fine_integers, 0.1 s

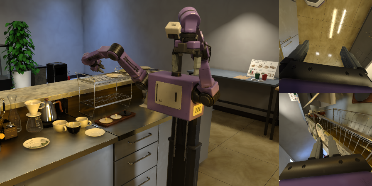R 52 -703 393, -84 -19 -51, 50 11 -86, 20. L 483 330 581, 0 0 -100, 0 100 0, 94. Base. Camera 1440 919 773, -73 -64 -26, -67 75 3
5206,-70345,39262,-14396,-17865,10212,2010,48286,32984,58093,9,31413,7,9400,0,0,0

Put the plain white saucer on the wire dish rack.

10783,-66205,37553,-14381,-17904,10107,2010,48305,32931,58094,17,31420,-3,9400,9,0,-5
